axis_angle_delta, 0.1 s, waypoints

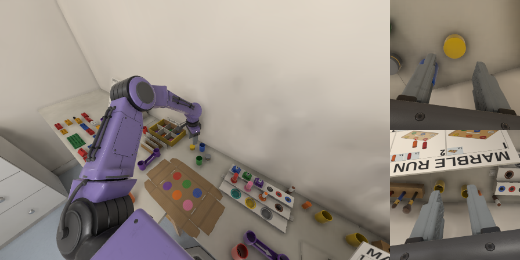R 417 -338 320, 0 1 -100, -18 98 1, 33. L 566 376 81, 0 0 -100, 51 86 0, 49. Base. Head 35 42. Camera 119 49 657, 61 43 -67, 57 -82 0

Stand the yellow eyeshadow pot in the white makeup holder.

right position: 0.0 -0.2 0.0; rotation: 0.73 0.21 -0.65 0.1
left position: 0.1 0.5 0.0; rotation: 0.75 -0.36 -0.55 0.4
base: 0.0 0.0 -0.1
head: -0.2 0.0
